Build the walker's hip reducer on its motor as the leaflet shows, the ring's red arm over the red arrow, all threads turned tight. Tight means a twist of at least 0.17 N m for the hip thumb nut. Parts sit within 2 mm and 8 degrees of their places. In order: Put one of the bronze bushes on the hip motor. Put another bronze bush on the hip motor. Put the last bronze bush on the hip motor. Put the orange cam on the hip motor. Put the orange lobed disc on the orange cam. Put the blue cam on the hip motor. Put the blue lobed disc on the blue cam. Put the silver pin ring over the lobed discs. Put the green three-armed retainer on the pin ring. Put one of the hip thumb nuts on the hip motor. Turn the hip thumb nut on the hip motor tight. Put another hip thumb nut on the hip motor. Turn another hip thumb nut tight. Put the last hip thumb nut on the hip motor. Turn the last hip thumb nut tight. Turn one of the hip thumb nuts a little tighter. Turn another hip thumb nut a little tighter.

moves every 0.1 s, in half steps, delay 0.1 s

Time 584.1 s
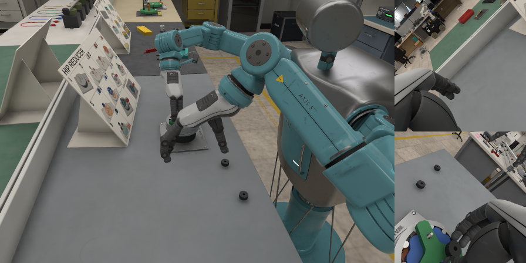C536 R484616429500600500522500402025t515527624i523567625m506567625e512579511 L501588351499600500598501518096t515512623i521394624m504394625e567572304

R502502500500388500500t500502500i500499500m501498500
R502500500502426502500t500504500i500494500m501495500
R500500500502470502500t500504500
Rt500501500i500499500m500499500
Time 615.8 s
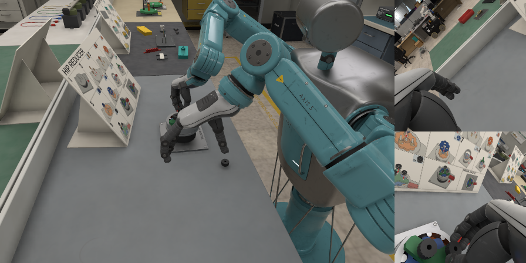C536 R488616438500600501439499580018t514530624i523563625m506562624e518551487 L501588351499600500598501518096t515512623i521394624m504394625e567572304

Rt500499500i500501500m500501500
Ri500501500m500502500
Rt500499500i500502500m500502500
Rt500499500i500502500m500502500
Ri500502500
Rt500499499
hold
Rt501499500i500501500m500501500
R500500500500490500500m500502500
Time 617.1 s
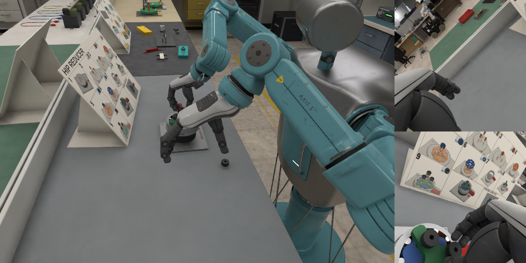C536 R488616438501600500406501533025t515527625i523567625m506567625e520552501 L501588351499600500598501518096t515512623i521394624m504394625e567572304

R500500500500382500500
R500500500498384500500e523542603
R498500500498392498500
R500498500498398500500
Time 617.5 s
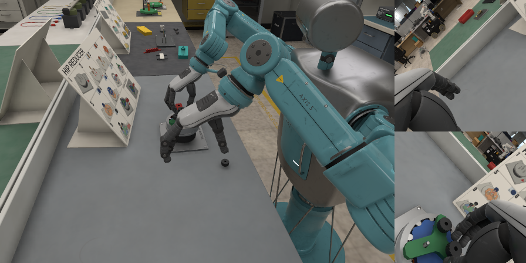C536 R488616438500600501412501452026t515527625i523567625m506567625e523560522 L501588351499600500598501518096t515512623i521394624m504394625e568572304

R498500500498404500500
R496500501498408498500
R498500498500408498500e478570504
R498500498500402500500e464588483
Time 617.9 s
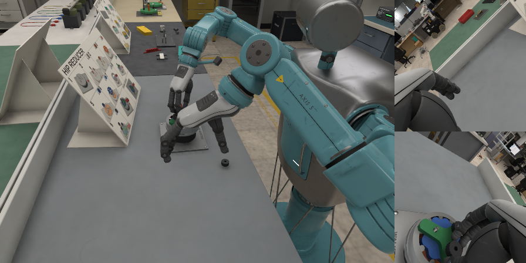C536 R488616438500600501464501407026t515527625i523567625m506567625e522572527 L501589351499600500598501518096t515512623i521394624m504394625e567572304

R498502500500394500500
R502502500500388500500
R502502498502384500500m501503501
R502504498502382500500e457506399
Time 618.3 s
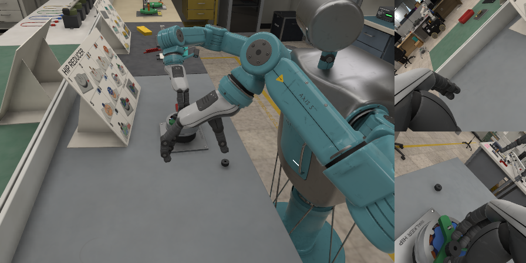C536 R488616438500600500543500410026t515527625i523567625m506567625e513583515 L501588351499600500598501518096t515512623i521394624m504394625e567572304

R502502498502386500500t500503500i500499500m500498500
R502498498502424500500t500505500i500496500m500495500e481490424
R502498498502470500500m500495500
Rt500501500i500496500
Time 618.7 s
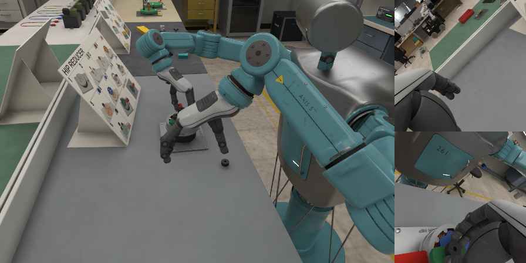C536 R488616438500600499584499445021t515529625i523565625m507564625e509583501 L501589351499600500598501518096t515512623i521394624m504394625e567572304

R500500500t500505498i500501500m500499499
Rt501511497i500498499m499497498
Rt501516495i499496498m499495497
Ri499495498
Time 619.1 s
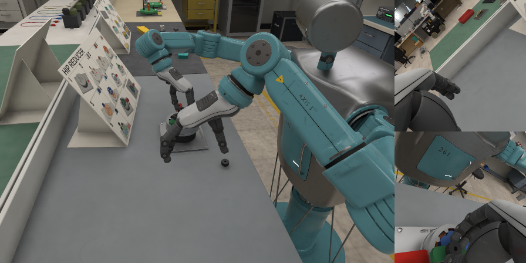C536 R488616438500600500584500446017t516531624i524563625m506562625e509582500 L501589351499600500598501518096t515512623i521394624m504394625e567572304

R502500500500506500500t501515496i499494499m500494498
R502500500500544500500
R500500500500588502500e525496585
R500500500500612500500t501515495
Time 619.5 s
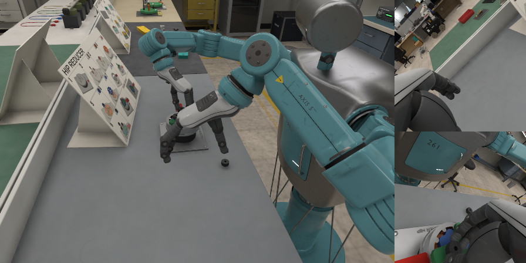C536 R488616438500600501562501422015t515532624i523563625m506562624e511582509 L501589351499600500598501518096t515512623i521394624m504394625e567572304

R500500500500616500500t501514495m500495498
R500500500498612500500t502513496i499496498e542478577
R500500500498606500500t502512496m500496498e543454559
R500500500498602500500
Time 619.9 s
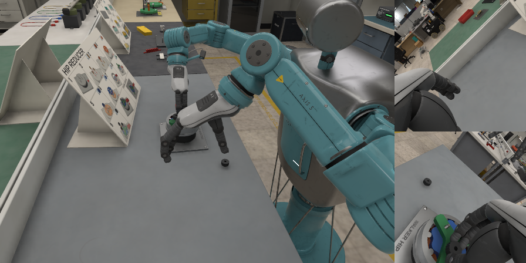C536 R488616438500600501485501401016t515532624i523563625m507562624e520576526 L501589351499600500598501518096t515512623i521394624m504394625e567572304

R500500500498598500500t502514496i499495499m499495499
R500500498498596498500m499494498
R500500498498596498500i499494498
R498500498500598500500e489456457
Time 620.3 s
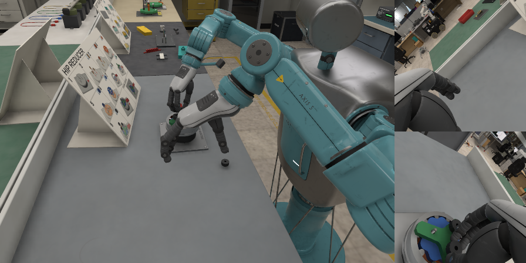C536 R488616438500600500424501435015t514532624i523563625m506562625e522568526 L501588351499600500598501518096t515512623i521394624m504394625e567572304

R498500500500604500500
R498500500500614500500e477450409
R498500500500618500500e478452392
R498500500500618502500e485456385
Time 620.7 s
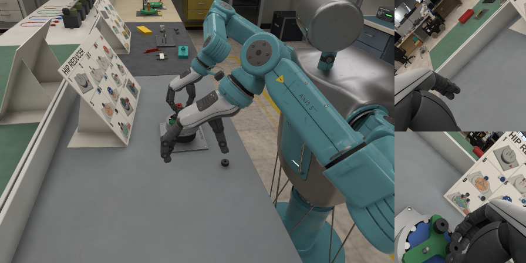C536 R488616438501600500400501500015t515532624i523562624m506561624e519560514 L501588351499600500598501518096t515512623i521394624m504394625e567572304

R498500500502618500500e491466384
R500500500502618500500e504464387
R500500500502584500500e510470420
R500498502500538502500
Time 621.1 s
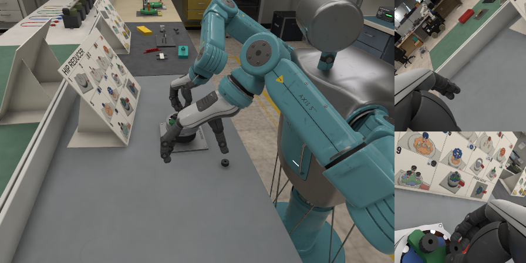C536 R488616438500600500433500574015t514532624i523562624m506561624e518552491 L501589351499600500598501518096t515512623i521394624m504394625e567572304

hold
hold
R500500500500500500500
hold
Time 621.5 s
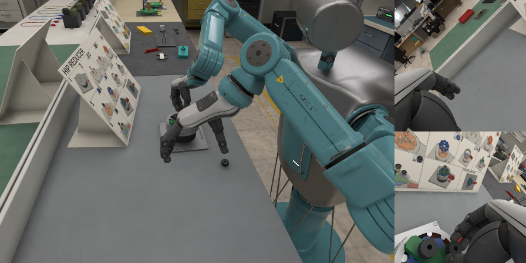C536 R488616438499600500440499580015t515532624i523562624m506561624e519550486 L501589351499600500598501518096t515512623i521394624m504394625e567572304

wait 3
Rt501508498i500497499m500498499
Rt499500500i500499500m500499500
Rt500499500i500501500m500501500
Rt500498500i500502500m500502500
Rt500498500i500503500m500503500
hold
Ri500501500
Rt501498500m500502500
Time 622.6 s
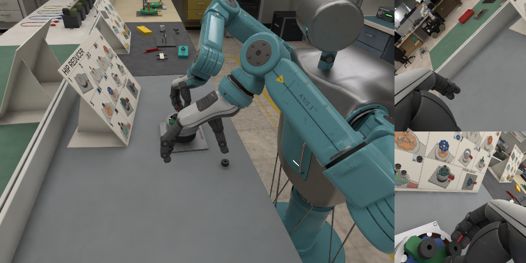C536 R488616438499600500440500580022t514528624i524566624m506565625e519550486 L501589351499600500598501518096t515512623i521394624m504394625e567572304

R500500500500474498500i500500501
R498500500500428498500i500501501
R498498502500394500500m501501501e511502592
R500498502500382500500i500501500
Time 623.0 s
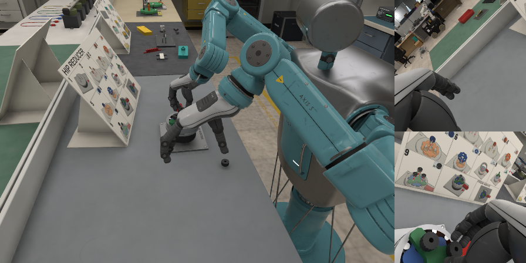C536 R488616438500600500411500545025t515527624i524566625m506567625e520550497 L501589351499600500598501518096t515512623i521394624m504394625e567572304

R500500500500382500500e517526615
R500502500500382500500
R500500500498388500500
R500500500498396498500e518548580
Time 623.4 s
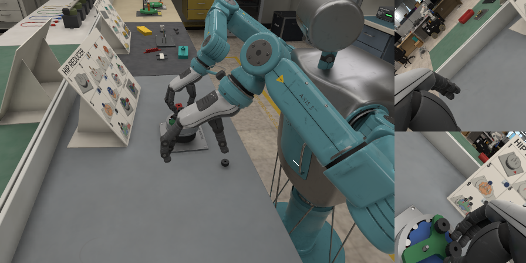C536 R488616438500600501408500462026t515527624i524567625m507567626e523559519 L501588351499600500598501518096t515512623i521394624m504394625e568572304

R498500500500400498500
R498500500500404498500
R498500498498408498500e487562517 Le500502500
R498500498498406500500e471584498
